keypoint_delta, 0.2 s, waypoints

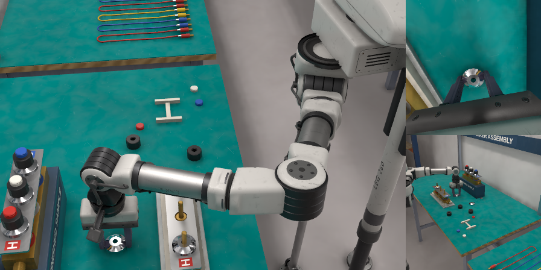R -186 947 702, 0 100 0, -100 0 -7, 45. Base. Camera 959, 0 67 74, 100 0 0

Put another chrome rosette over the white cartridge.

R507447500490501499510501501 B500500500
